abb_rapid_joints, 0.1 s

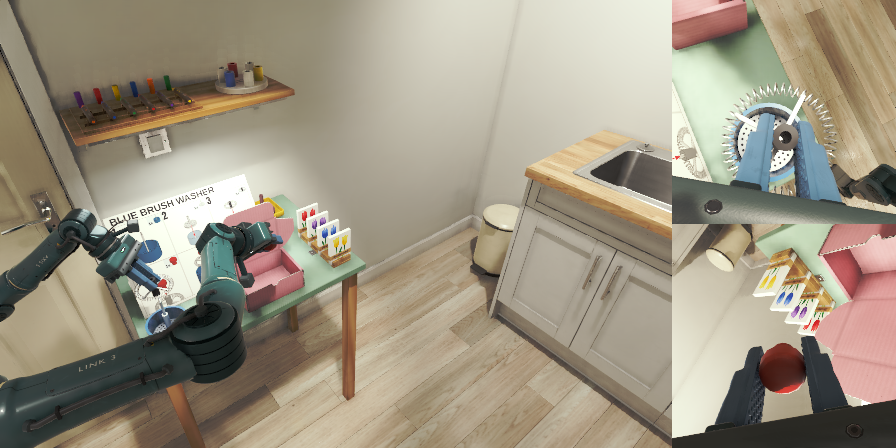R joints 91 29 -102 85 -139 48 -154, 680 -104 278, 80 13 -59, -53 63 -57, 28. L joints 25 22 -23 117 -135 93 -10, 461 97 202, 35 -45 -82, -78 -62 1, 17. Torso joints 483. Base. Camera 154 -716 900, 64 50 -58, 61 -79 -1
T_ROB_R: MoveAbsJ [90.7,29.1,-101.5,84.7,-139.3,48.4,-154.3], vmax, fine, tool0;
T_ROB_R: g_MoveTo 28.4;
T_ROB_L: MoveAbsJ [24.8,22.1,-23.4,117.4,-135.0,93.3,-9.6], vmax, fine, tool0;
T_ROB_L: g_MoveTo 16.7;
Set_torso [482.9];
Set_base [0.0,0.0,0.0];

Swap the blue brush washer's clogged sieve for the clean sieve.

T_ROB_R: g_MoveTo 18.4;
T_ROB_L: MoveAbsJ [24.2,22.3,-23.5,117.0,-135.4,92.3,-10.1], vmax, fine, tool0;
T_ROB_L: g_MoveTo 8.7;
Set_base [-0.2,-0.1,0.0];
